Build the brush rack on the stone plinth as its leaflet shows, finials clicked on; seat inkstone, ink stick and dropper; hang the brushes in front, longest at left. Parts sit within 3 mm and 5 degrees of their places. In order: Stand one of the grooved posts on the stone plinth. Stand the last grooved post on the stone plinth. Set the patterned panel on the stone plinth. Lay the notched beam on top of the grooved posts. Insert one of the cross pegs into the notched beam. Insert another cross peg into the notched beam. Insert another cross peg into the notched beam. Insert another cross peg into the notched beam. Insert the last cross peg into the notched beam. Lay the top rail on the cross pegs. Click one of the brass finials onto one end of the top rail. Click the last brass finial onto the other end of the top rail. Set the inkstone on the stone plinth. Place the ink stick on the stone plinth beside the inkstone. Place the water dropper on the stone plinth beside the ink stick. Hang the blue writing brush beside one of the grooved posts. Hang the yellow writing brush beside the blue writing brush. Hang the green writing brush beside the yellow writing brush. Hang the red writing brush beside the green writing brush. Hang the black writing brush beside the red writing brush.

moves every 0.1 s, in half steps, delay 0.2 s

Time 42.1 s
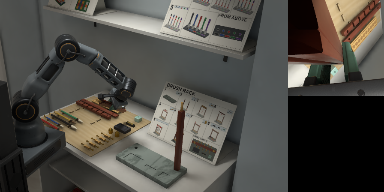C525 R466696638457575550465435567022e424606595

R531478463485528520500
R531478465483528521500
R530480467483528521500
R530480467483526521500
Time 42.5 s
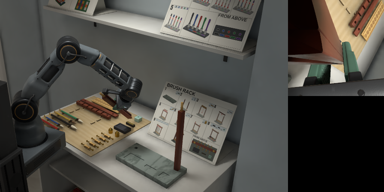C525 R472691630456574551490440579022e426607591

R530480467483526521500
R532480467483526523500
R530482469485528522500
R530484469483526523500
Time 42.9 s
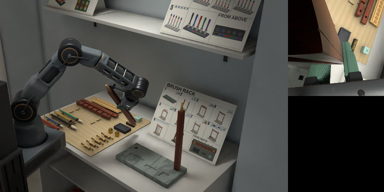C525 R479687623455574550516451586022e429609589

R532484471483526523500
R532486471483524523500
R532488471483524525500
R534492473484524527500
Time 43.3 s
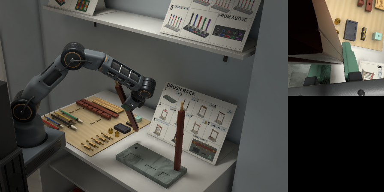C525 R485683616452572551540466585022e433612586

R535498475484522527500
R533510475484520527500
R529520478485516524500
R520530485492510515500
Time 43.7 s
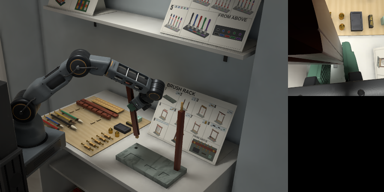C525 R493681610448568551560486579022e439619583

R509532495497504507500
R500522500
R500508500
hold
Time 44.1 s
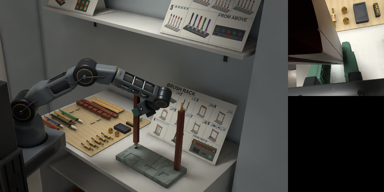C525 R497688607444565551567500574022e445628582

hold
hold
R500504500
R500508500
R500512500500502498500
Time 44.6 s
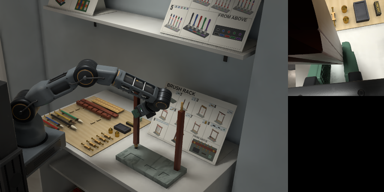C525 R497688607444565551567500574022e445629582

R498512500
R498510500500500500500
R500510500
R502512500
